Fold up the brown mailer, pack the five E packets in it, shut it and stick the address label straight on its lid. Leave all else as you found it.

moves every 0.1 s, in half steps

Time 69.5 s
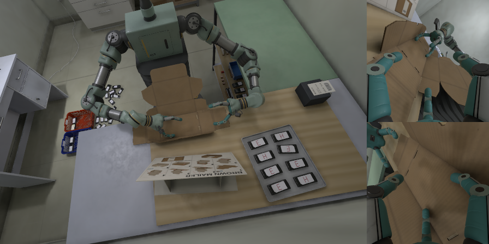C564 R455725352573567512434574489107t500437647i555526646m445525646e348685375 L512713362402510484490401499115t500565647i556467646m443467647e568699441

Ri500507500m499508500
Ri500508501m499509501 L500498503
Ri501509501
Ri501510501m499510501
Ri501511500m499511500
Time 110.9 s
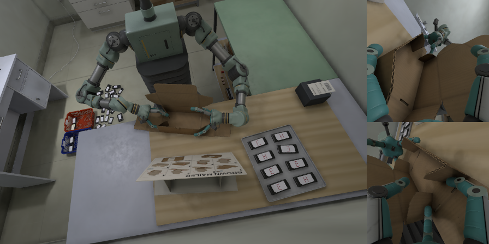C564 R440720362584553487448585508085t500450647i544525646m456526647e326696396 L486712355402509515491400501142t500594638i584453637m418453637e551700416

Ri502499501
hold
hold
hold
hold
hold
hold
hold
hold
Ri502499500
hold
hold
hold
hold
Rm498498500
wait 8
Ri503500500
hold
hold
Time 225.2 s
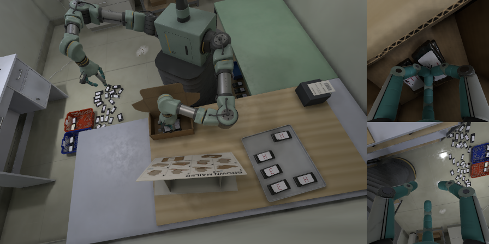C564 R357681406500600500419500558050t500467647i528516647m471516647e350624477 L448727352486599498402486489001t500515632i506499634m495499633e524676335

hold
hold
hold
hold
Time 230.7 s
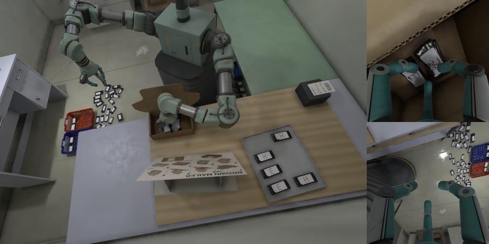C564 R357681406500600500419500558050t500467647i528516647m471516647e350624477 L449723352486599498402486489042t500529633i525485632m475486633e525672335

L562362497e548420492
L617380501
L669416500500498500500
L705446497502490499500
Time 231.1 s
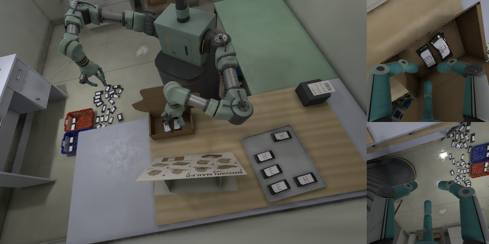C564 R357681407500600500419500558050t500467647i528516647m471516647e350624477 L465703351486599498402486489042t500529633i525485632m475486633e539661335

L718466487503476497500
L722482476506456495500
L719494460507434492500
L717502444508414491500
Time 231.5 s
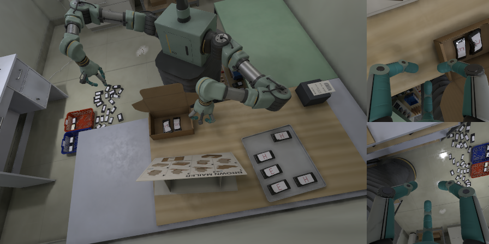C564 R357681406500600500419500558050t500467647i528516647m471516647e350624477 L501699347488599497406487468042t500529633i525485632m475486633e576658348

L713508434508398488500
L713512426508390488500
L707518416507388489500
L694524403502392490500
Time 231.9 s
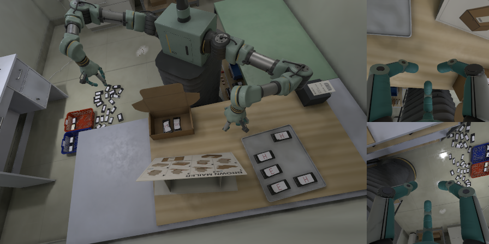C564 R357681406500600500419500558050t500467647i528516647m471516647e350624477 L536701335494600497440495420042t500529633i525485632m475486633e599657370

L676532384497398493500
L654542363488406494500
L632550345482412497500
L612558333476420496500
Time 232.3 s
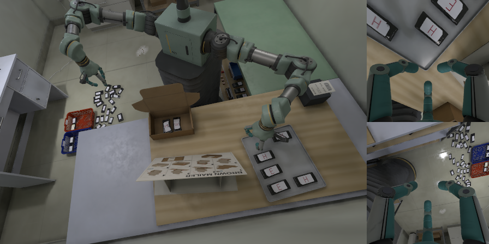C564 R357681406500600500419500558050t500467647i528516647m471516647e350624477 L563707313499600492491492401042t500529633i525485632m475486633e603656376

L590556343475432497500
L566546375479450496500
L543528416485466497500
L522514457
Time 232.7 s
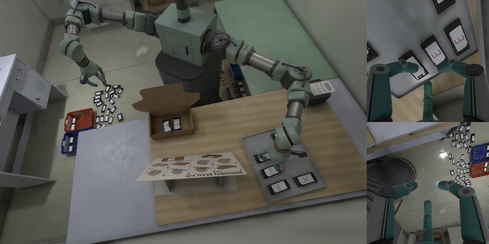C564 R357681406500600500419500558050t500467647i528516647m471516647e350624477 L576715291504598482524482405042t500529633i525485632m475486633e597659368

L507504484493492498500
hold
hold
hold
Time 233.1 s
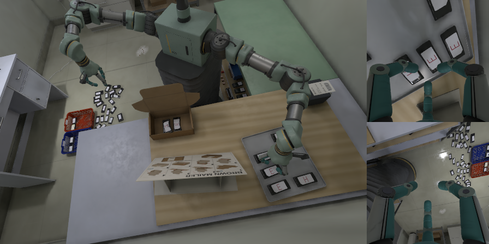C564 R357681406500600500419500558050t500467647i528516647m471516647e350624477 L577716288505598480527479406042t500529633i525485632m475486633e597659367

hold
hold
L498496501
L497496503
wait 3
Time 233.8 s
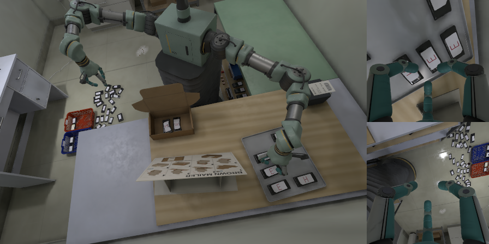C564 R357681406500600500419500558050t500467647i528516647m471516647e350624477 L576716288506598480527479406042t500529633i525485632m475486633e597659367

L497516503500498500500
L496540501500494500500
L493564498500492500500
L495574497500492500500
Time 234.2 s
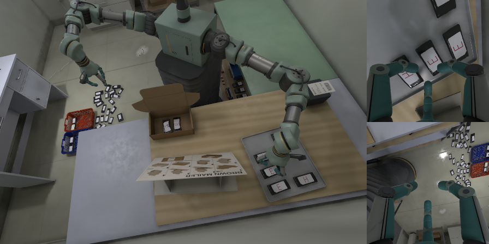C564 R357681406500600500419500558050t500467647i528516647m471516647e350624477 L576722288506598480529479407042t500529633i525485632m475486633e596660366

L496564498500494500500
L498546501e494504489
L500522503
hold
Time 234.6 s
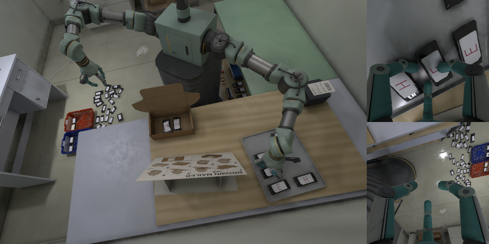C564 R357681406500600500419500558050t500467647i528516647m471516647e350624477 L575731287507598481532479407042t500529633i525485632m475486633e595662365

hold
L500498503
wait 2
Lt500495500i496503500m505502500
L500498500
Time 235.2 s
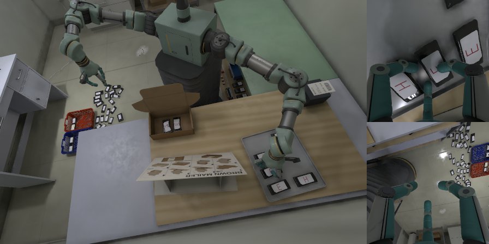C564 R357681406500600500419500558050t500467647i528516647m471516647e350624477 L575731287507598480532479407040t500528633i524486632m475486633e595662365

Lt500495500i496502500m505503500
L500498500t500497500i496502500m505503500
L500496500t500497500i496502500m504503500
L500496500t500497500i496503500m505503500
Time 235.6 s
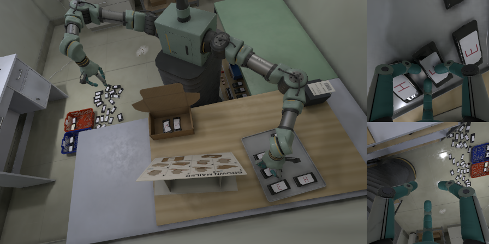C564 R357681406500600500419500558050t500467647i528516647m471516647e350624477 L576732287507598480532479407029t500523633i519488633m481489633e594662364

L502496499t500497500i496503500m505503499
Lt500497500i496503500m505503499
L500498500t500496500i496502500m505503500
L500496500t500496500i495502500m504503500
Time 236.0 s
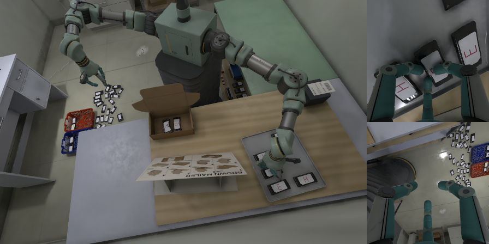C564 R357681406500600500419500558050t500467647i528516647m471516647e350624477 L576731286507598480532479407020t500520633i515491633m486491633e594662364

L499496498t500495500i495503500m505503500
L500494500t500495499i495503499m505503499
L500484500t500495499i495503499m505504499
L499468506t500494499i495504499m505504499
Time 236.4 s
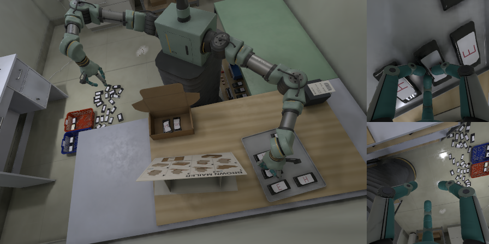C564 R357681406500600500419500558050t500467647i528516647m471516647e350624477 L576731286507598480532479407011t500516633i511493633m490494634e594662364

L492446522503506500500i495503499m505504499
L481424543506516501500t500495499i495504499m505503499
L461408585514534502500t500494499i495503499m506503499
L441402624520550502500t500494499i495503499m506503499
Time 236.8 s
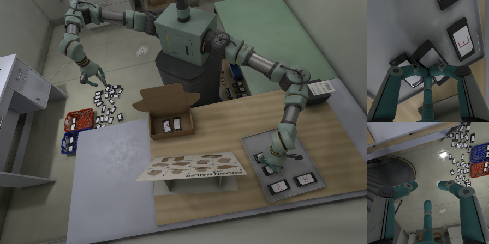C564 R357681406500600500419500558050t500467647i528516647m471516647e350624477 L573721292505598483524482405002t500511634i507496634m494496634e597659367

L421404651524566501500t500494499i494503499m506504499
L404410659524576501500t500499499i493504498
L383424651520586502500t500497498i496502497m504503497
L363438639513592503500t500494496i493504494m508504493
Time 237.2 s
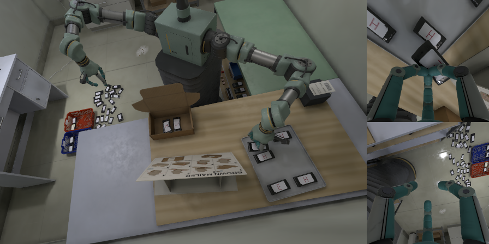C564 R357681406500600500419500558050t500467647i528516647m471516647e350624477 L558706317500600494484494401000t500510635i506497635m495498636e602656374

L339456622505598503500t500491494i491505492m511505491
L322468610499604506500t500491494i490505492m511506491
Re500500497 L307476601496608508500m511506491e421508405
L302480595495610509500
